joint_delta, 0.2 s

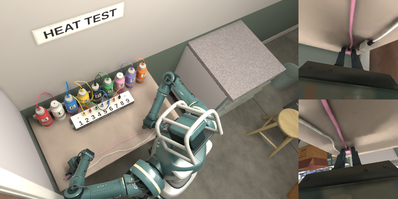R joints 82 19 -132 118 82 -92 31, 229 -216 16, -18 -65 -74, 96 -27 0, 18. L joints 81 59 -125 105 43 -86 -32, 386 455 16, 8 68 -73, -99 11 0, 19. Torso joints 403. Base. Camera 47 435 1545, 21 -41 -89, -71 -69 15

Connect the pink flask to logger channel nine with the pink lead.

R499502499499496505498482 L497499500496501508500483 T499 B500500500
